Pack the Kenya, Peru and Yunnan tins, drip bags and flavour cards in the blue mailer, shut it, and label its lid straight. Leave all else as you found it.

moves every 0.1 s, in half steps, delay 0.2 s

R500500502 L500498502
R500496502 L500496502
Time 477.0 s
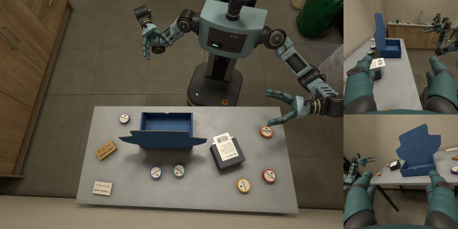C568 R468686411537513408412535470112t519434631i519566631m481566631r481434631e458753476 L586687330403523510509496599112t519566631i519434631m481434631r481566631e659722381

R500490502e500490500 L500490502e500490500
R500478502e500480500 L500480502e500480500
R500466502e502468500 L500466502e500466500
R502456502e502456500 L500454502e500456500
R502444502e498446500 L500444502e498448498
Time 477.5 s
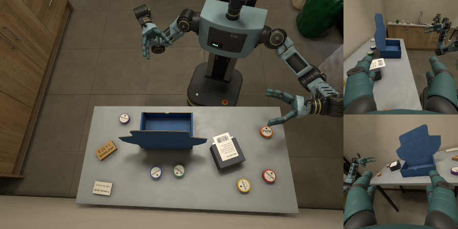C568 R468684411537513408412535470112t519434631i519566631m481566631r481434631e457751476 L586685330403523510509496599112t519566631i519434631m481434631r481566631e659721381

R500434502e492436500 L502434502e496440496
R500430502e490434500 L502430502e496438496
R500436502e494438500 L500434502e498440496
R500442502e498444500 L500440502e498444498
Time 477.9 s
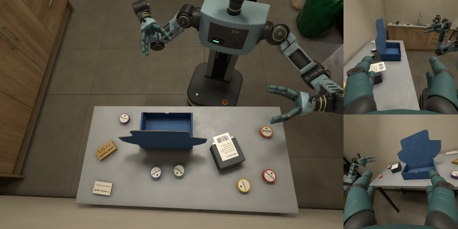C568 R468676411537513408412535470112t519434631i519566631m481566631r481434631e457743476 L586677330403523510509496599112t519566631i519434631m481434631r481566631e659713381

R500444502e500446500 L500444502e498446500
R500442502e500444500 L500444502e500446500
R500444504e502446500 L500446502e500446500
R500444504e502446500 L500444504e500444500
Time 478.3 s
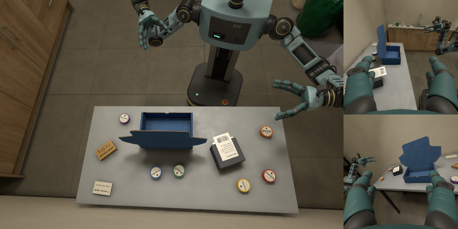C568 R468666411537513408412535470112t519434631i519566631m481566631r481434631e456733476 L586667330403523510509496599112t519566631i519434631m481434631r481566631e658703381

R500444502e500444500 L500442502e500444500
R502444502e500446500 L500444502e500444500
R502446502e502448500 L500446502e500446500
R500446502e502446500 L502446502e500446500
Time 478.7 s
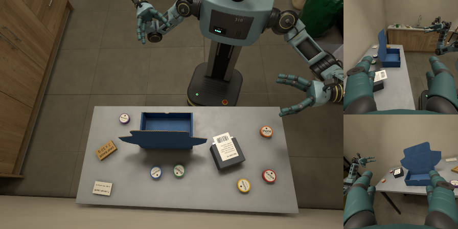C568 R468656411537513408412535470112t519434631i519566631m481566631r481434631e456724476 L586657330403523510509496599112t519566631i519434631m481434631r481566631e658694381

R500444502e500446500 L502444504e498446500
R500442502e500444500 L502442502e498444498
R500444502e500444500 L500442502e498444500
R500444502e502446500 L500444502e500444500
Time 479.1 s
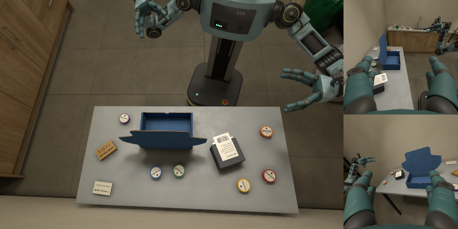C568 R468647411537513408412535470112t519434631i519566631m481566631r481434631e456715476 L586649330403523510509496599112t519566631i519434631m481434631r481566631e658685381

R500444502e502446500 L500444502e500444500
R502442504e500444500 L500442504e500444500
R502444504e500446500 L500444504e500444500
R500444504e500446500 L500444504e498446498
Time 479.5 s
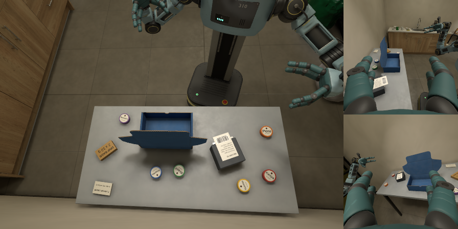C568 R468638411537513408412535470112t519434631i519566631m481566631r481434631e456705476 L586639330403523510509496599112t519566631i519434631m481434631r481566631e658675381

R500446502e502446500 L500446502e498446500
R500450502e508450500 L500450502e500448502
R500460502e512460502 L500458502e502452504
R500472502e510472502 L502470502e502466504
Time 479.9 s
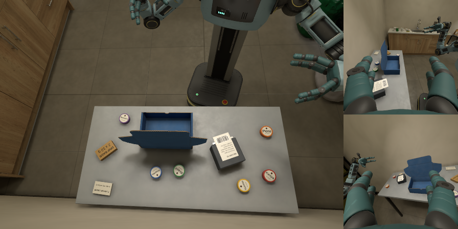C568 R468629411537513408412535470112t519434631i519566631m481566631r481434631e456696476 L586630330403523510509496599112t519566631i519434631m481434631r481566631e658666381

R500484502 L502482502
hold
hold
hold
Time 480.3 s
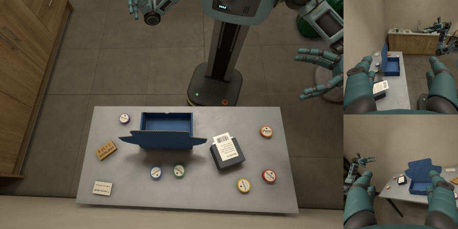C568 R468624411537513408412535470112t519434631i519566631m481566631r481434631e458691476 L586625330403523510509496599112t519566631i519434631m481434631r481566631e659660381

hold
R502498504
B503496502
B509489507
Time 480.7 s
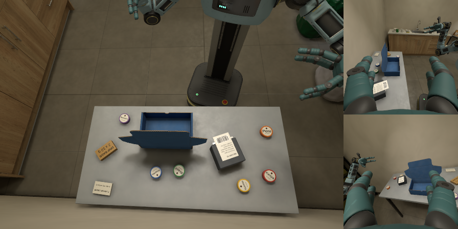C568 R468624411537513408412535470112t519434631i519566631m481566631r481434631e458691476 L586625330403523510509496599112t519566631i519434631m481434631r481566631e659660381

B516480513
B523471519
B529463523
B535457528
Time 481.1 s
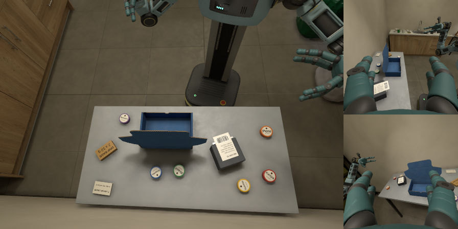C568 R464623406539513409412535467112t519434631i519566631m481566631r481434631e453691472 L584625329403522507507496600112t519566631i519434631m481434631r481566631e655660381

B539453531
B542450533
B543448534
B544447535
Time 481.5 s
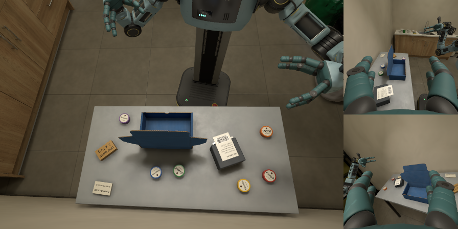C568 R446623389547513413415535460112t519434631i519566631m481566631r481434631e432691456 L573624322403523499498496600112t519566631i519434631m481434631r481566631e641660381

B543447535
R500498504 B541449533
B538453530
B534459527
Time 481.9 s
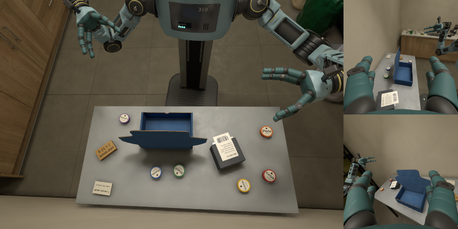C568 R428624367555513418420535452112t519434631i519566631m481566631r481434631e407690432 L560625313403523490488496599112t519566631i519434631m481434631r481566631e623660379

B528465523
B522473518
B515481512
B509490507
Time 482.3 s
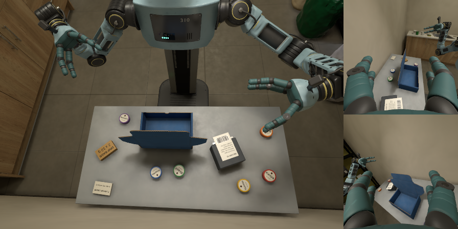C568 R415624350561513422424536446112t519434631i519566631m481566631r481434631e389690411 L551625305404523482481496598112t519566631i519434631m481434631r481566631e608660376

hold
hold
hold
hold
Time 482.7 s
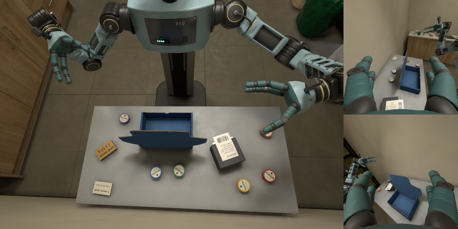C568 R413623346563513423425535444112t519434631i519566631m481566631r481434631e384690404 L550624304405523481479496598112t519566631i519434631m481434631r481566631e604660375

hold
hold
hold
hold
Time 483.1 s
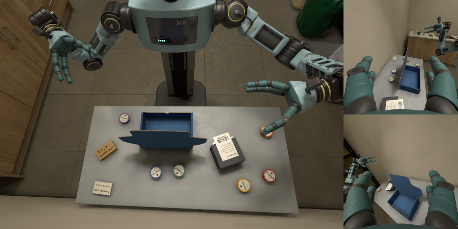C568 R414623346563513423425535445112t519434631i519566631m481566631r481434631e384690405 L550625304405523481479496598112t519566631i519434631m481434631r481566631e604660374

hold
R504496504500498496500
R516486506502490484500e500500500
R534468514506480464500e500500500
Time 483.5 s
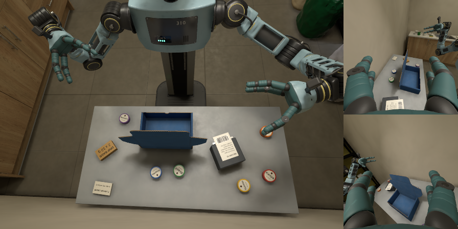C568 R414623346563513423425535445112t519434631i519566631m481566631r481434631e384690405 L550624304405523481479496598112t519566631i519434631m481434631r481566631e604660374

R550446523513466442500e500500500
R562424535523452420500e500500500
R561402547535436396500e502502500
R547380557553418375500e504504500
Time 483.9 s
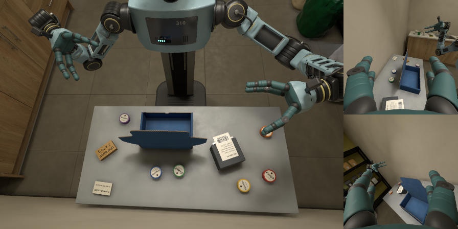C568 R420618348573502432441552438112t519434631i519566631m481566631r481434631e384690405 L550624304405523481479496598112t519566631i519434631m481434631r481566631e604660374

R517362562572398357500e506506498
R473352548594378343500e506504498
R422358517616358333500e508506498
R376380465634338326500e508506498
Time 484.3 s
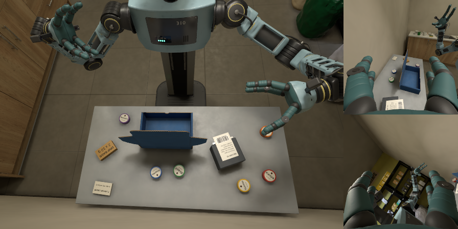C568 R427597357585461464520586452112t519434631i519566631m481566631r481434631e383690405 L550624304405523481479496598112t519566631i519434631m481434631r481566631e604660374

R345426400644320320500e508508498
R340492330652308314500e508508498
R365572271656306308500
R419656241660310302500
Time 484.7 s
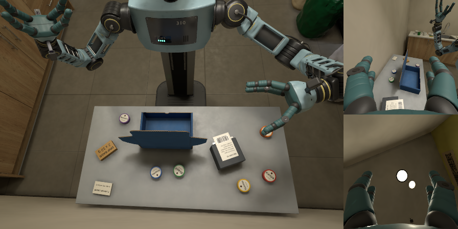C568 R407577352542413475578522558112t519434631i519566631m481566631r481434631e384690405 L550624304405523481479496598112t519566631i519434631m481434631r481566631e604660374

R491730246664324298500e510508500
R562786287670346304500e506506504
R594812355672384326500e496500516
R573814435667430370500e484490534
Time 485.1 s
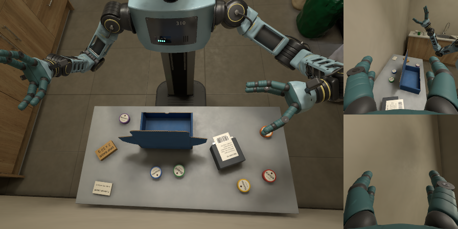C568 R394602309506439421457427553112t519434631i519566631m481566631r481434631e385692404 L550625304405523481479496598112t519566631i519434631m481434631r481566631e604660374

R528792506655468422500e471478550
R487758556638488462500
R467714584618496485500
R467668592600500493500
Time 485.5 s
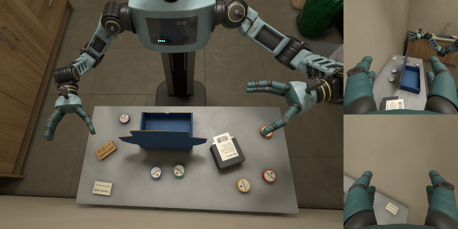C568 R404653297524515404408471472112t519434631i519566631m481566631r481434631e384691409 L551625304405523481479496598112t519566631i519434631m481434631r481566631e604660375

R473626588582500495500
R481588574562500497500
R487554552542500500500
R492526530
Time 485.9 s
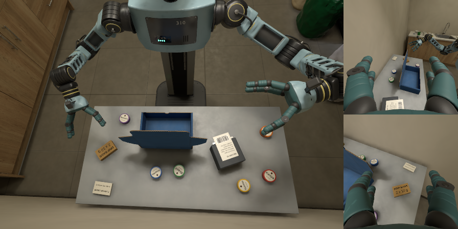C568 R399682312527561426408495462112t519434631i519566631m481566631r481434631e379687418 L550624304405523481479496598112t519566631i519434631m481434631r481566631e604660375

R496510514
hold
hold
hold
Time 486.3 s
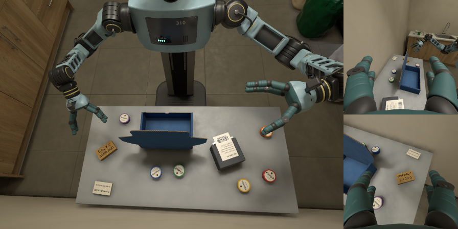C568 R398687317527570434408500462112t519434631i519566631m481566631r481434631e378685420 L550624304405523481479496598112t519566631i519434631m481434631r481566631e604660375

hold
hold
R500498504
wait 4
L498498502502500502500
L496492502506498508500
L490482502514496516500
